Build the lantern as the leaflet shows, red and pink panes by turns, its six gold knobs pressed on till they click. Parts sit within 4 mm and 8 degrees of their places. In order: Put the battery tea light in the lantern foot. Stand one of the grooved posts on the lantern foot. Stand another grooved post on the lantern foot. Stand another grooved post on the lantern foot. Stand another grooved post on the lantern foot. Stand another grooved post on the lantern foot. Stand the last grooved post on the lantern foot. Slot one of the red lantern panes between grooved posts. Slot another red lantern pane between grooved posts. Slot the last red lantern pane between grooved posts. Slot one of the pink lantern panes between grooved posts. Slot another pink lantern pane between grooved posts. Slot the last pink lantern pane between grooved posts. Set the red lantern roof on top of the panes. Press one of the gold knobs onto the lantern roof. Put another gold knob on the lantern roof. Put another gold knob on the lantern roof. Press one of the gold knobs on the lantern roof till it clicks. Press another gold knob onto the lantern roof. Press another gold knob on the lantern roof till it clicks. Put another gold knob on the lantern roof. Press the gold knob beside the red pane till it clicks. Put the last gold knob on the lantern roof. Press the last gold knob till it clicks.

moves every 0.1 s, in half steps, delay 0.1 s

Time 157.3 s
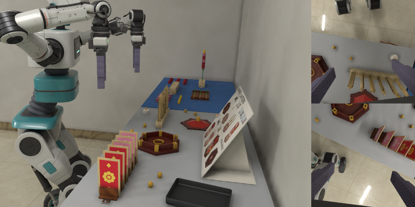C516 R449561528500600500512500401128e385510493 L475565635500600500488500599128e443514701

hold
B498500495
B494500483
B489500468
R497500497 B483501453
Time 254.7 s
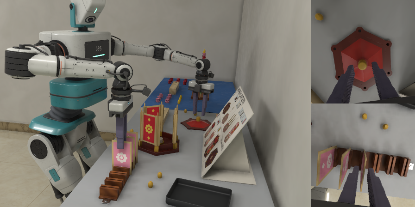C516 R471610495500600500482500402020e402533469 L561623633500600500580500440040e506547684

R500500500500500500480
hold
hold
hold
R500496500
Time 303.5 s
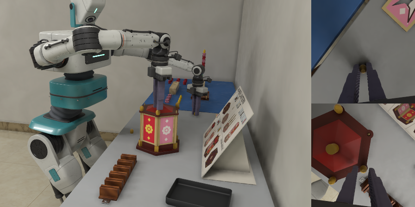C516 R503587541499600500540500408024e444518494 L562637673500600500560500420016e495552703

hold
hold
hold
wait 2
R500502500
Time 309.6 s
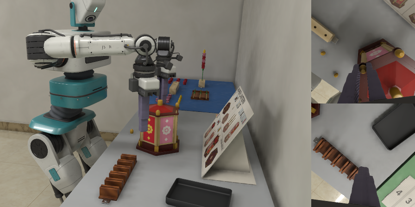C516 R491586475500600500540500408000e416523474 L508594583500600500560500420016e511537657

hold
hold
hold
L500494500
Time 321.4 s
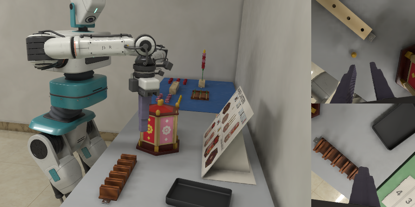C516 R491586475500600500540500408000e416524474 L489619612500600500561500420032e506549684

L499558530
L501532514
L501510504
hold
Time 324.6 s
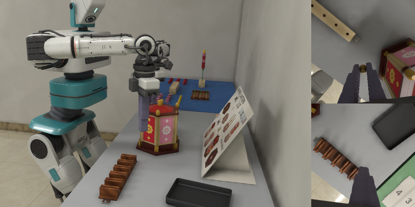C516 R491586475500600500540500408000e416524474 L498600599500600500560500420016e509542675

L530412441
L531418436e502446439
L537440425e496442431
L543468414e492460421
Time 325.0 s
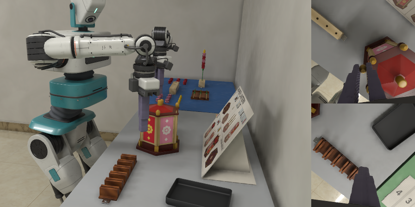C516 R491586475500600500540500408000e416524474 L503583588500600500560501420016e511531661

L547500408
L550524405
L550534405
L548534405
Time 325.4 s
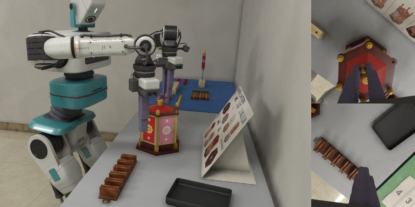C516 R491586475500600500540500408000e416524474 L513581568499600501560501420016e508527641

L543530418
L534526439
L519516467
hold
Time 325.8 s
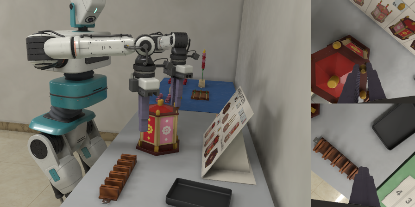C516 R491586474500600500540500408000e416524474 L522587550499600501560501420016e501529622

hold
hold
hold
hold
L502512499
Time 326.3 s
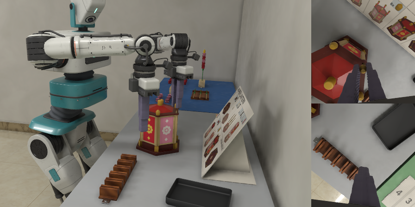C516 R491586475500600500540500408000e416524474 L523588549500600500560500420016e501530620

L502524499
L500528500
L500524500
L502522499
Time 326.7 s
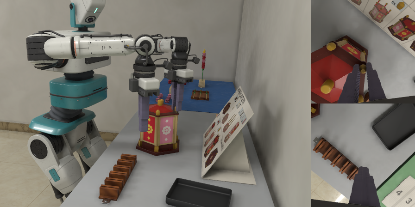C516 R491586475500600500540500408000e416524474 L523591549500600500560500420016e501532621

L500520500
L500520500
L501516502
L501502502
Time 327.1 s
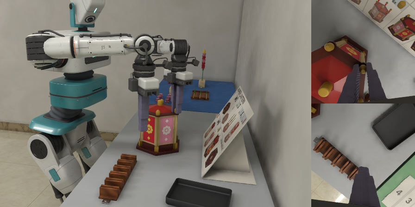C516 R491586475500600500540500408000e416524474 L523594549501600500560499420016e501533621

L501492502e499490498
L500490500e499488496
Le499494498
hold
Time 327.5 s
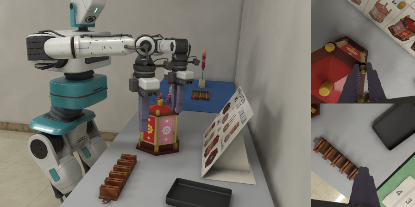C516 R491586474500600500540500408000e416524474 L523593549500600500560500420016e501532621

hold
L500504500
L500508500
hold
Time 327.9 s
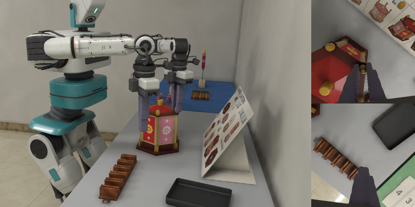C516 R491586475500600500540500408000e416524474 L523593549500600500560500420016e501532621

hold
hold
L500500500500500500510
L500500500500500500509
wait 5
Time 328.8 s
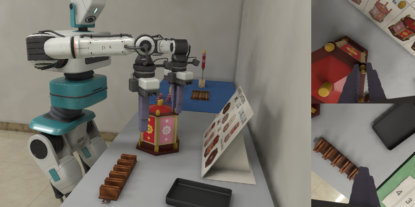C516 R491586475500600500540500408000e416524474 L523594549500600500560500420016e501532621

hold
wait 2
L500494500
L500482500
L500474500
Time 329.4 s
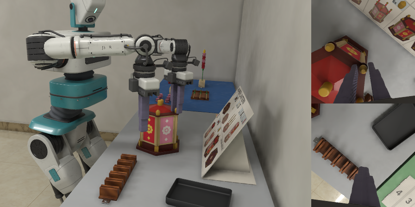C516 R491586475500600500540500408000e416524474 L523593549500600500560500420025e501532621

L500472500
L500480500
hold
L500498500
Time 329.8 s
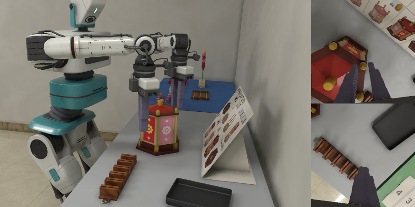C516 R491586475500600500540500408000e416524474 L523588549500600500560500420025e500530620

L500500500500500500476
hold
hold
L500500500
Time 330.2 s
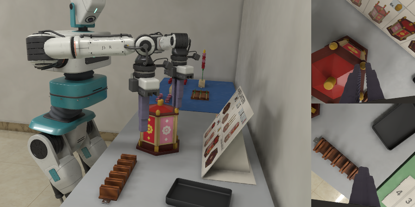C516 R491586475500600500540500408000e416524474 L523588549500600500560500420001e500530620

L500502500
L500512500
L500522500
L500528500
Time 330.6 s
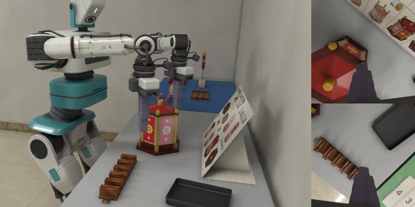C516 R491586475500600500540500408000e416524474 L523589549500600500560500420000e500530620

L500534500
L501536502
hold
hold
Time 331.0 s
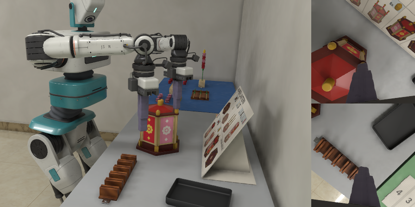C516 R490586475500600500540500408000e416524474 L523589549501600499560498420000e501531621

hold
L500508504
L500482511503500503540e500484506
L500468543501500502540e520478546
L497462579500500500540e536480589
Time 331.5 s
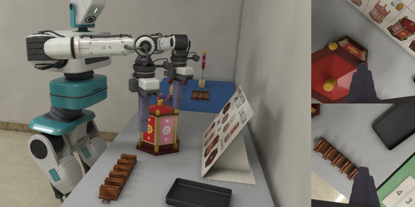C516 R491586474500600500540500408000e416524474 L523588550500600500560500420000e501530621

L496468598500500500540
L497472600501500502540
L496474598501500502540
L496474598
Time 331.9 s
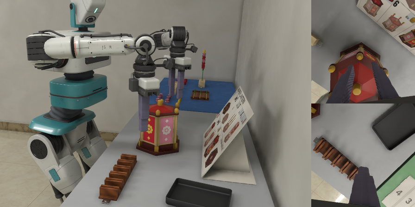C516 R491586475500600500540500408000e416524474 L522581569501600500560500420048e508527642

L497474600e505490593
L498474598e499490589
L497478583e494488576
L498484561e490478556
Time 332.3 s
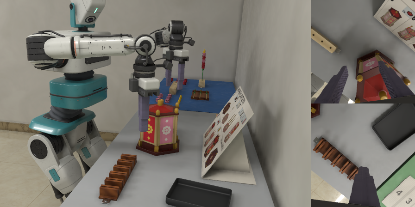C516 R491586475500600500540500408000e416524474 L522576590500600500560499420070e510526663

L498490533e491478532
hold
hold
hold
